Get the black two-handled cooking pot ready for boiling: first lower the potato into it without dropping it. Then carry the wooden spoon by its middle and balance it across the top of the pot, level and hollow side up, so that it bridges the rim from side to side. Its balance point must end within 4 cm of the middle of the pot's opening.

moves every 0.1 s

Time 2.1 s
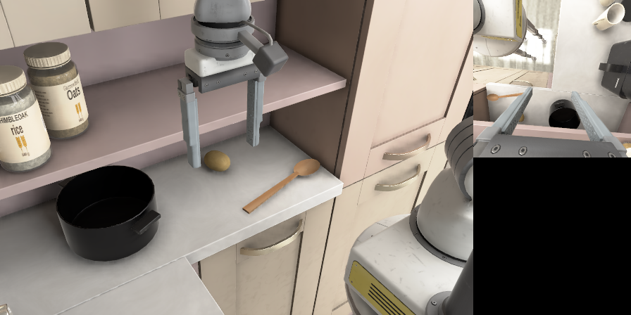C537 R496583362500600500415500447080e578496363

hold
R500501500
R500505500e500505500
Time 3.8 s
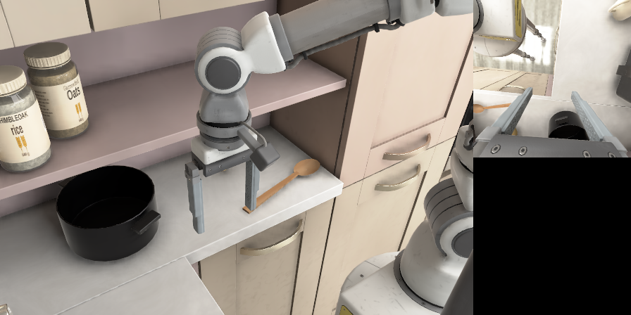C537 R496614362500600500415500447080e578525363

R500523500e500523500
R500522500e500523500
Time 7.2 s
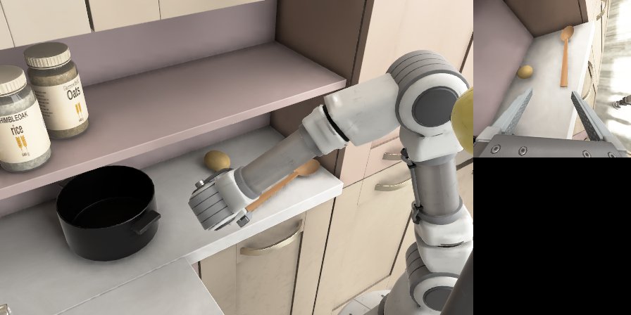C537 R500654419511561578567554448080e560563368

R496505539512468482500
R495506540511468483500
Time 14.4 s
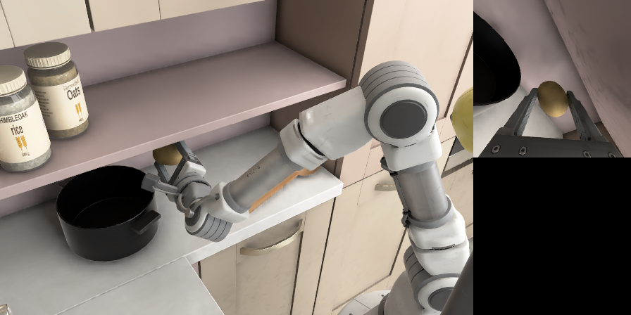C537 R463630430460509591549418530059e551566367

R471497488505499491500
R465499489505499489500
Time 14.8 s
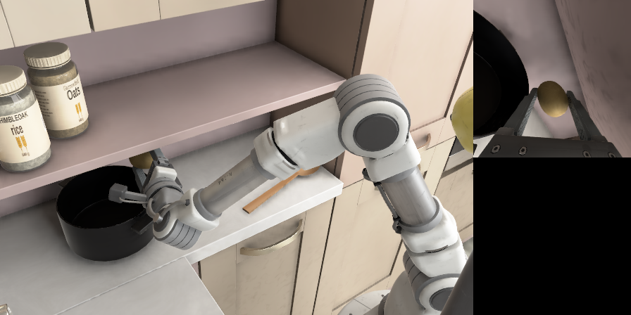C537 R451629426461509592539411525059e541571366

R460512501495502491500
R461517503491503493500
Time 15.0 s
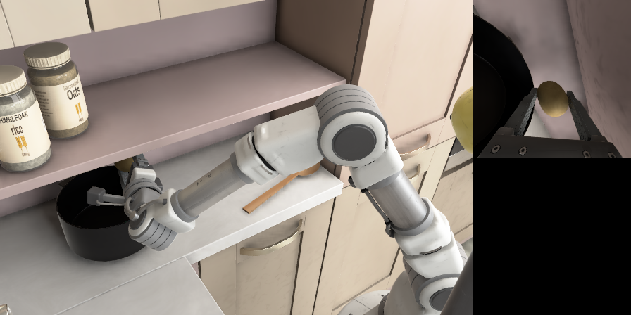C537 R441632426463514592532409527059e535575366

R468521504487504497500
R476523502484505501500
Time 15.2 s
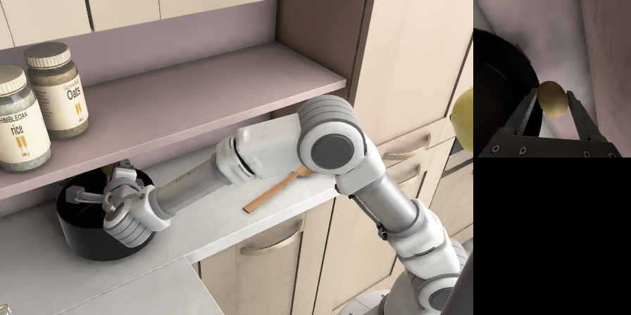C537 R434636426467523591530411534059e530580367

R485522500483506505500
R490520497484506508500
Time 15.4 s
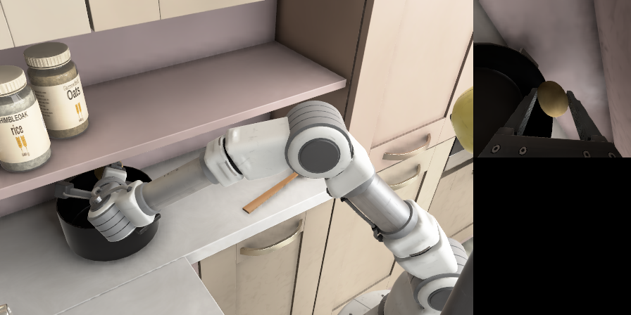C537 R431640427469531590533415540059e527583369

R494518497485506510500
R496516496485505511500
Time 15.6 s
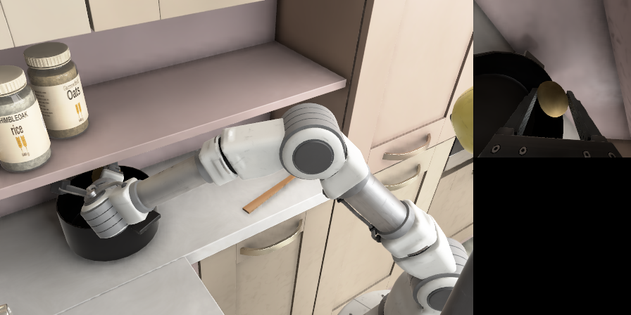C537 R429644426471540587541424549059e526584370

R496516495485504511500
R497514494485504512500
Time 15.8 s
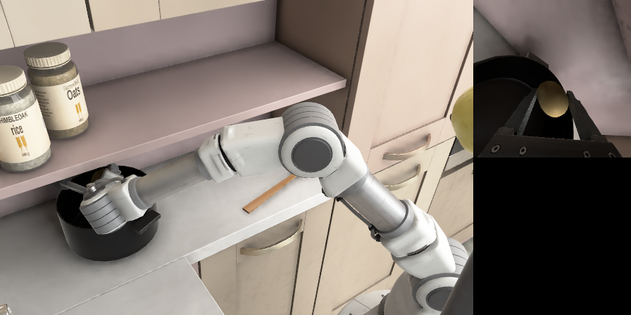C537 R428648425470547583549432555059e526584372

R497514494485504512500
R498513494486504512500
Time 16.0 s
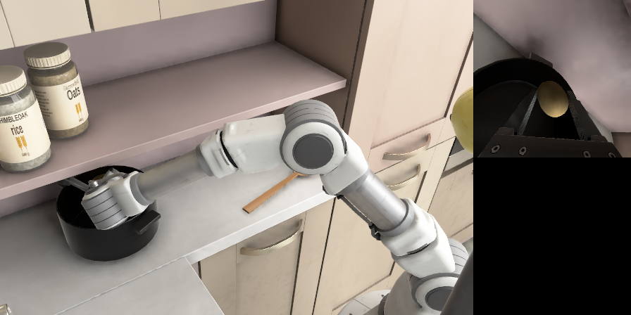C537 R428650424468552579556443560059e526583373

R498514496486503512500
R497513497486503512500
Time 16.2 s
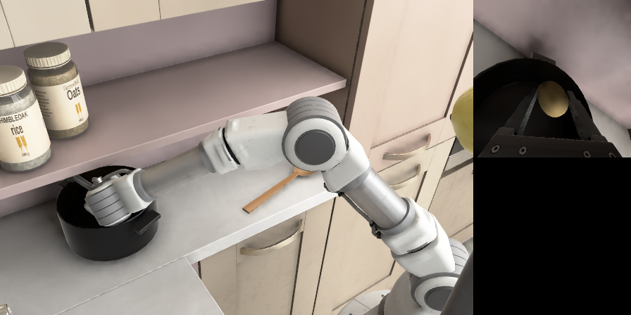C537 R427653423465557575561454564059e527583374

R495514499486503511500
R494515499487502510500
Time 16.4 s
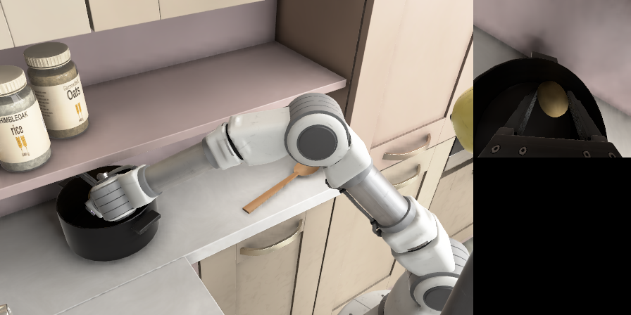C537 R426656423462561570566465566059e528582376

R495517499488502509500
R496516499490502507500
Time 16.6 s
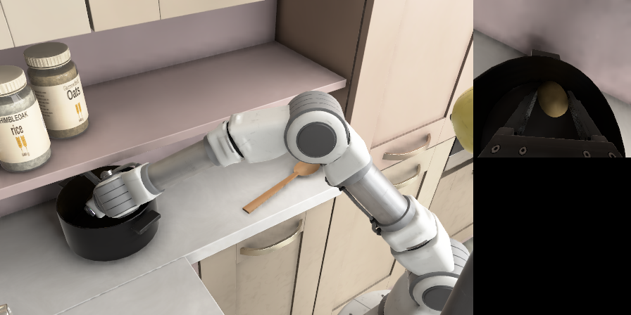C537 R426659423460564566568473568059e529582378

R497514499492502505500
R498512500493501504500
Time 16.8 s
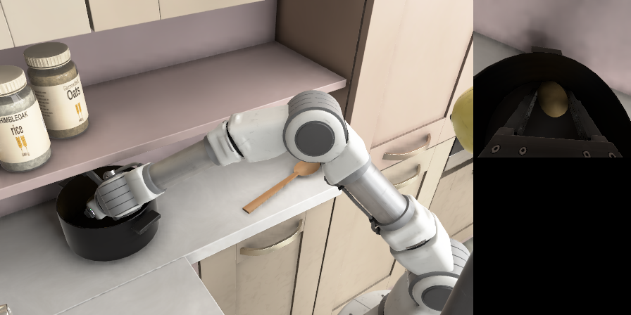C537 R425662422458566562571482568059e528583379

R499509499494500503500
R499507500496500502500
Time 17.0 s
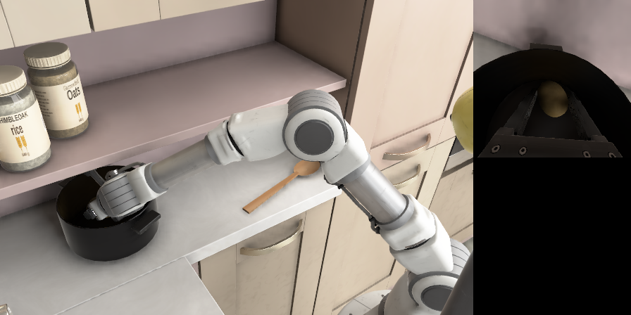C537 R424664422456568559571487569059e528583380

hold
R500501499
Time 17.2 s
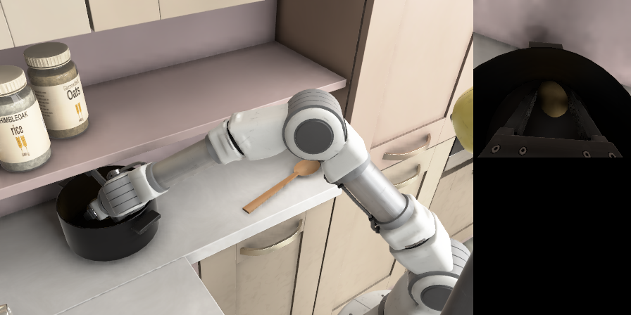C537 R424665422456568558572488569059e528583380

hold
hold
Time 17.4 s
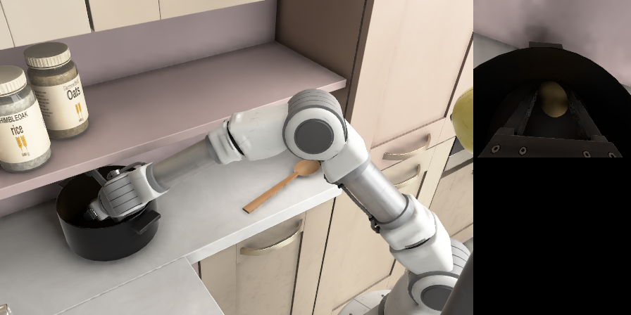C537 R424665422456568558572488569059e528583380

R500502500499500500510
R500502500499500500508
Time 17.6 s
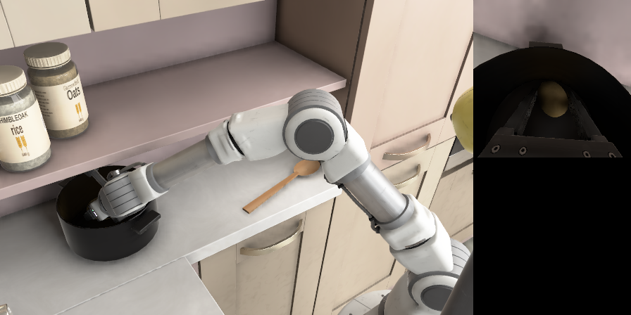C537 R424665422455568558572488569060e528583380

hold
hold
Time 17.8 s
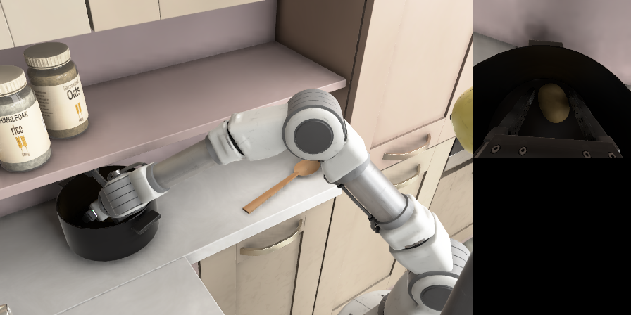C537 R424666422456569558572489569069e528583380

R500496500502500499500
R500492500504499498500
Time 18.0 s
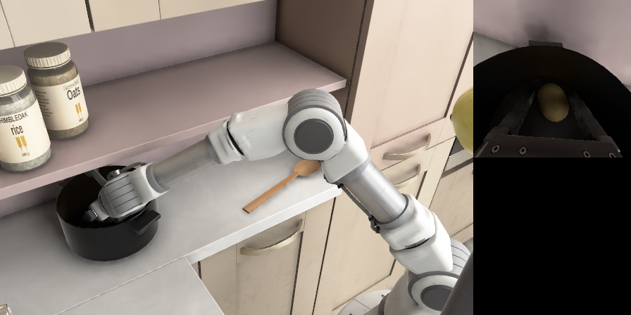C537 R424665422456568558572488569067e528583380

R500486500508498497500
R500480501511497495500
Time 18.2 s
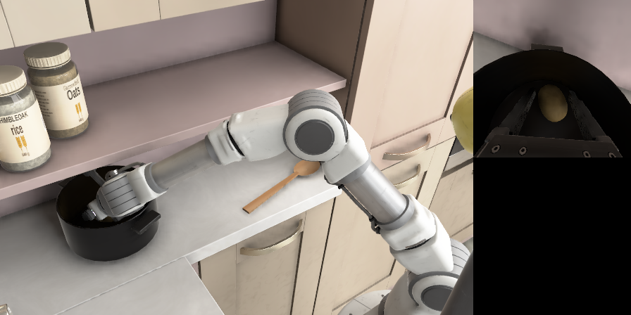C537 R424663422456566561570483569067e528583379

R499477499514496493500
R499477499516496492500
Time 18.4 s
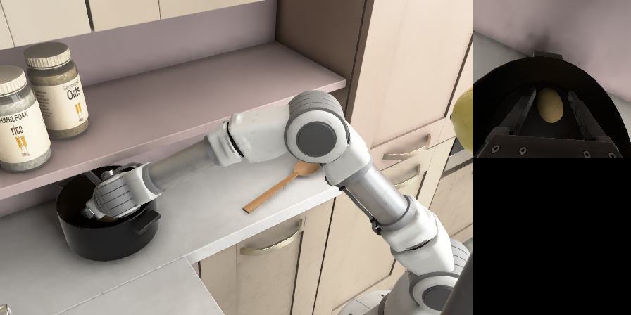C537 R424658422458563565568474569067e528582377

R500479501517496491500
R501482503517496490500
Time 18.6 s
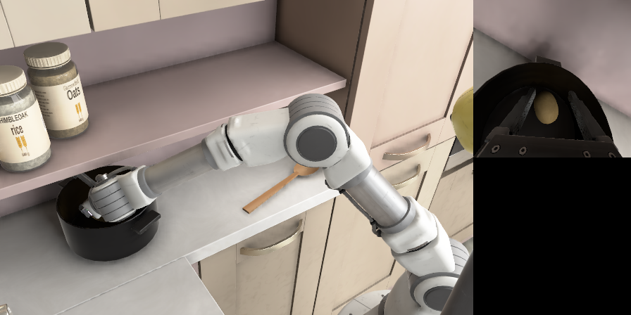C537 R424655422459559570565465568067e528582375

R502484505517497489500
R503485506517498489500
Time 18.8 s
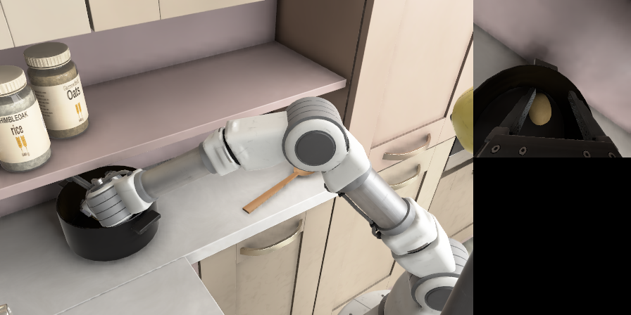C537 R424651423462552576559450563067e527583373

R505485507516499489500
R508485509517500489500
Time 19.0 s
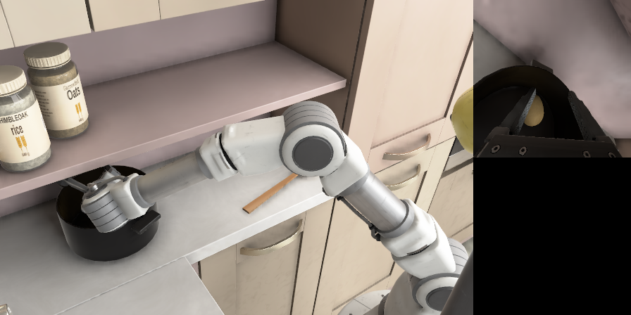C537 R425648424465546582554438558067e526584371

R512483508517500489500
R517481506517501490500
